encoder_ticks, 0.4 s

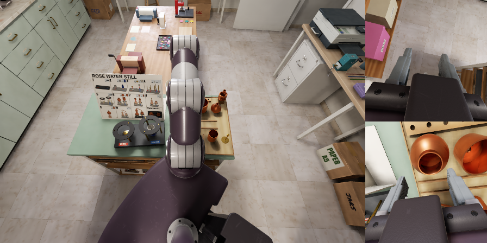R joints 55 44 26 76 0 35 -1, 320 -559 151, 0 1 -100, -81 -58 0, 74. L joints 35 3 48 126 -1 -42 1, 354 392 245, 58 40 -71, 57 -82 1, 52. Torso joints 838. Base. Head -55 60. Camera -21 -57 877, 28 -41 -87, -82 -57 0
2673,2544,2345,2910,2053,2445,2038,74,2447,2078,2598,3482,2042,1576,2057,52,838,0,0,2048,1417,2728

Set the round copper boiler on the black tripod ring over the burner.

2688,2571,2338,2883,2044,2447,2048,74,2446,2078,2598,3482,2044,1575,2056,52,838,0,0,2048,1417,2728
